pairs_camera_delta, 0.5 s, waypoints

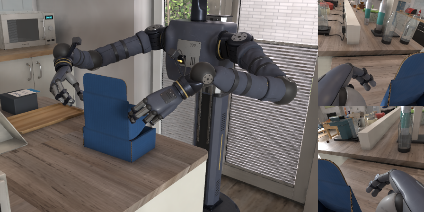R -280 -23 1119, 60 79 -10, -50 27 -82, 38, tips 14 20 124, 24 74 126, 7 74 125, -10 40 66, -22 39 60. L -59 27 988, -59 53 61, 58 -25 77, 38, tips 15 -20 125, 24 -74 125, 7 -73 126, -10 -40 66, -21 -39 60. Base. Camera 1379, 2 -95 -32

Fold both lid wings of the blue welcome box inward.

R: position x=+40 y=-1 z=-11 rotation rx=-7.6 ry=-10.5 rz=+2.6 grip=+1 thumb thumb_x=+1 thumb_y=+0 thumb_z=+0 index index_x=+0 index_y=+0 index_z=+0 middle middle_x=+0 middle_y=+0 middle_z=+0 ring ring_x=+0 ring_y=+0 ring_z=+0 little little_x=+1 little_y=+0 little_z=-1 | L: position x=-25 y=-15 z=+27 rotation rx=-8.8 ry=+6.5 rz=+6.6 grip=-1 thumb thumb_x=+0 thumb_y=+1 thumb_z=+0 index index_x=+0 index_y=+1 index_z=+0 middle middle_x=+0 middle_y=+0 middle_z=+0 ring ring_x=+0 ring_y=+0 ring_z=-1 little little_x=+0 little_y=+0 little_z=+0 | base forward=+0 left=+0 turn_left=+0.0
